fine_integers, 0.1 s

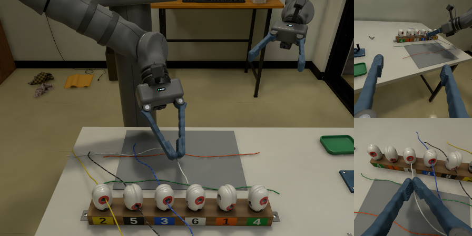R 657 -19 84, 77 5 -63, 6 -100 0, 0. L 444 334 161, 68 -68 -27, -71 -71 0, 124. Camera 1130 -154 520, -79 23 -57, 28 96 0
65686,-1913,8409,-28144,-870,-13309,0,44421,33429,16084,20276,-8403,15340,12400

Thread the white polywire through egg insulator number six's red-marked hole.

66428,-1791,8758,-28148,-874,-13308,0,44413,33431,16086,20271,-8408,15348,12400
